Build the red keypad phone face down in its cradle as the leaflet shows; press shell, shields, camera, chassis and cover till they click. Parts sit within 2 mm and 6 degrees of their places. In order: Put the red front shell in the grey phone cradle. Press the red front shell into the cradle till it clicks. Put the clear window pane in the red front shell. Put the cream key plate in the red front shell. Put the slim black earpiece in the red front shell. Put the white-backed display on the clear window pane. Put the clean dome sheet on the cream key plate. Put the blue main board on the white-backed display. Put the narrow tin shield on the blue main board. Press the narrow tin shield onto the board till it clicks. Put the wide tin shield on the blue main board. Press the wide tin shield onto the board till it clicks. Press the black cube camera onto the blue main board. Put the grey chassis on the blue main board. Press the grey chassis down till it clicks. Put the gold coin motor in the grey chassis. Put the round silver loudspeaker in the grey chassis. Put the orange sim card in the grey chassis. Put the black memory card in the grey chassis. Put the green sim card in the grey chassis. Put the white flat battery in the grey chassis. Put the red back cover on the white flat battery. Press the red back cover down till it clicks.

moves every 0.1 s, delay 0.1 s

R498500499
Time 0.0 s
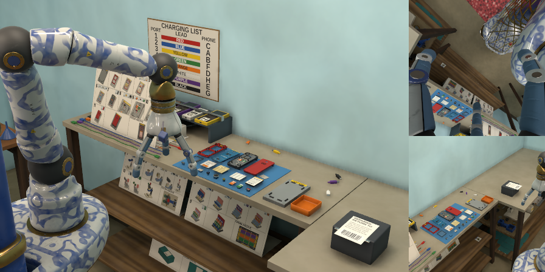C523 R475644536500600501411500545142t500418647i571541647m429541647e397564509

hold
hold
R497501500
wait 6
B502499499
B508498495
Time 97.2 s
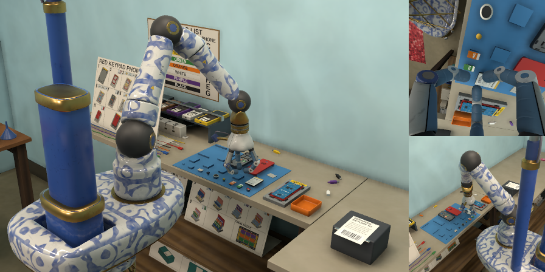C523 R524698636503600499588498548021t500481633i516509633m485509633e462577625

R445499536502537501500t500501500i499500500m501500500e457506514
R448500535502535501500t500500501e459508512
R456503529502529502500e468510511
R468505521502521502500i502501501m498501501
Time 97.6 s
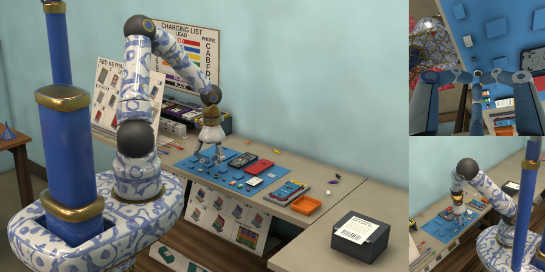C523 R500698651501600499600499496016t500483632i513508632m487508632e443579628

R483505512501512501500
R493504504
R498503500501501500500
hold
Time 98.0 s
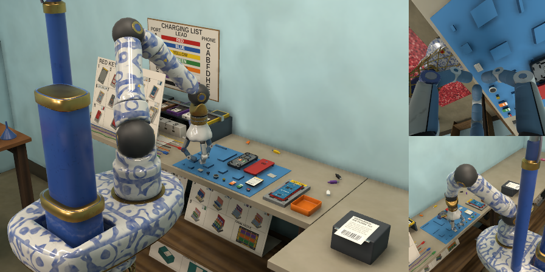C523 R494700656500600500598500480018t500483633i514509632m486508633e440581630

hold
hold
R500505499
R500511499
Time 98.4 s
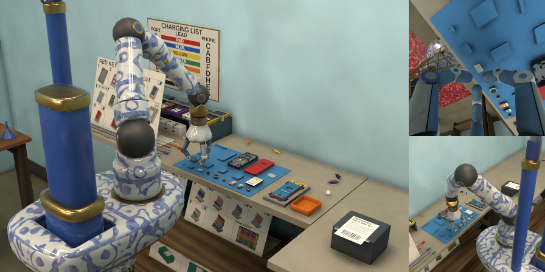C523 R494701656500600501598500480018t500483633i514509632m486508633e441581630

R500514499
R500514499
R500513499500499500500
R499510499
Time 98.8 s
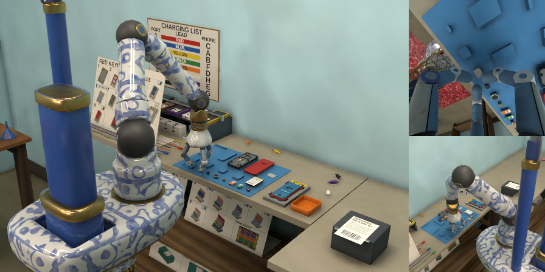C523 R494707656500600501598500480018t500483633i514509632m486508633e443584634

R499506499
R499504499
hold
R500500499
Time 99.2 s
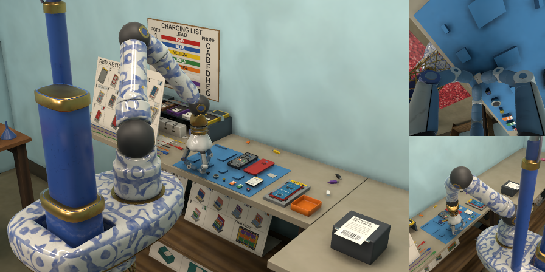C523 R494710656500600501598500481018t500483633i514509632m486508633e444585635

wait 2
Rt500503500i498499500m503498500
Rt500505500i496497500m504497500
Rt500505500m504497500
Rt500501499i499499499m501499499
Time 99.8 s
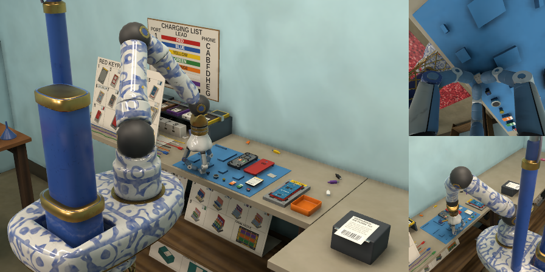C523 R494709656500600501598500481014t500486634i513508633m487507634e444585635

Rt500502497i497498497m503498496
hold
Rm503498498
Rt500502499
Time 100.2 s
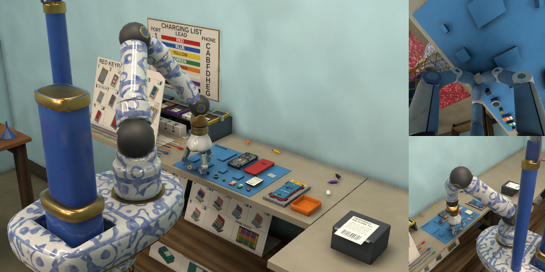C523 R494709656500600501598500481014t500485632i513508633m487507632e444585635

hold
hold
R499495499
R500490498
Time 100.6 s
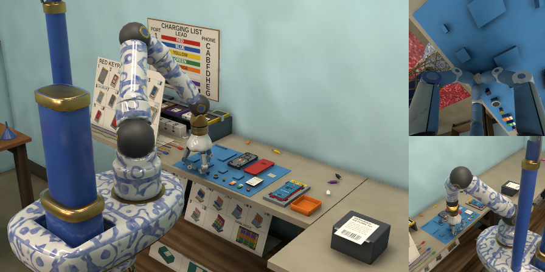C523 R494709656500600501598500481014t500485633i513508633m487507633e444584634

R506486494
R513485489
R527489478e518499500
R540495469e531503504
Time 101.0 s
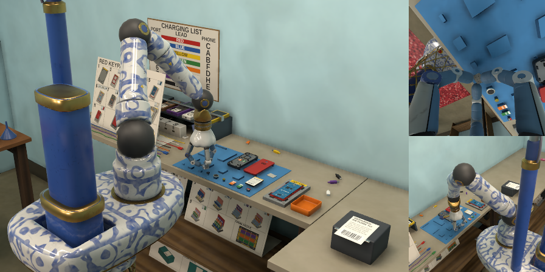C523 R501703651500600501598500481014t500485633i513508633m487507633e447581631

R548499463e540506505
R550500461e543508504
R550500461e544510502
R551500460e546513500
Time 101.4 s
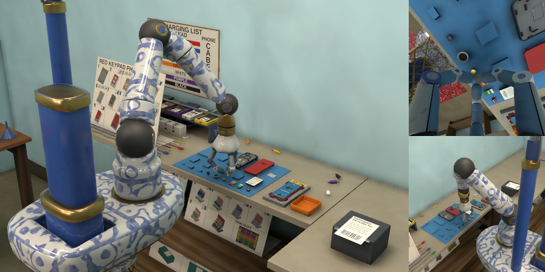C523 R523703635500600501598501481014t500485633i513508633m487507633e465582631

R552500460e546515498
R550500461e545517496
R550501461e545519494
R548501463e543520492
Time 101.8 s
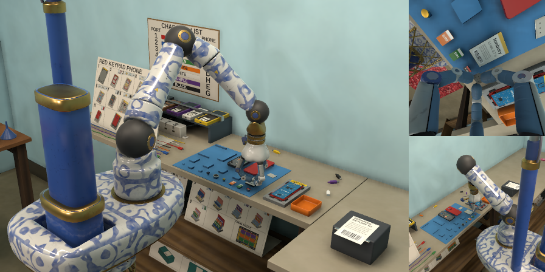C523 R547703618500600501598501481014t500485633i513508633m487507633e485588627

R538503469e535519493
R528505477e527517495
R514505489e515512498
R504504496e507508501
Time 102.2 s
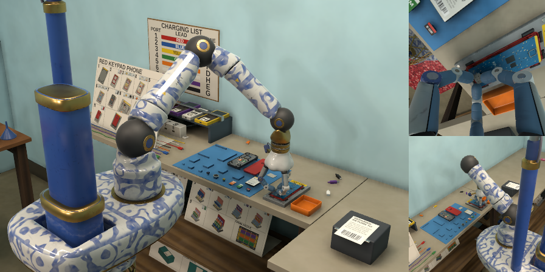C523 R560705609500600501598500481014t500485633i513508633m487507633e496594624

R500502499e503506503
Re502505503
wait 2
R499503499
R499505499
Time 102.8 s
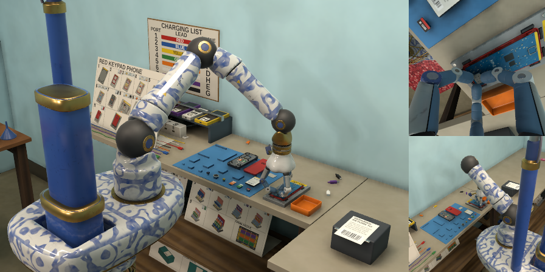C523 R560705608501600501598500481014t500485633i513508633m487507633e496594624

R499504500
R499503500m504499498
hold
hold
